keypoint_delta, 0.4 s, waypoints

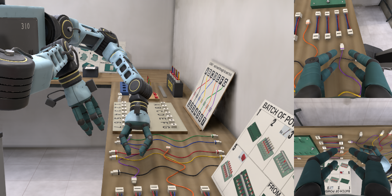R -136 309 918, 44 90 4, -8 0 100, 25, tips 19 -20 131, 19 21 131, -19 21 131, -19 -21 131. L -24 429 1040, -4 78 -63, -100 -1 5, 25, tips 19 20 131, 19 -22 131, -19 -22 131, -19 22 131. Base. Camera 509, 1 24 97, 100 -3 0

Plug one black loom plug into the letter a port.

R499500499501500507503499495t500501501i500499500m500499500r500501500 L501514503510496494494496494t500500500i500502500m500502500r500498500 B500500499
